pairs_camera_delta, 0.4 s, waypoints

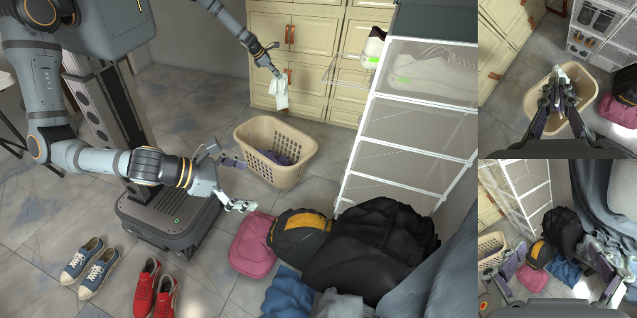R 27 58 624, 88 20 43, 17 72 -68, 106. L 199 -425 1381, 67 52 54, 4 69 -72, 5. Camera 1348, -7 -71 -70

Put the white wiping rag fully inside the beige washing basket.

R: position x=+7 y=+71 z=+69 rotation rx=+0.0 ry=+0.0 rz=-0.1 | L: position x=+7 y=+72 z=+70 rotation rx=+0.0 ry=-0.1 rz=-0.1 grip=-5
